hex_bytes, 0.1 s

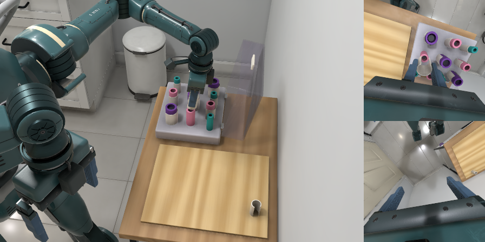R -185 598 391, 0 100 0, 52 0 85, 110. L 31 891 959, -13 99 2, 10 -1 99, 33. Base. Camera 1040, 0 72 70, 100 0 0

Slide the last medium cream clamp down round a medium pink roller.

8008008008008008000007F9801840800800800CA3800800800
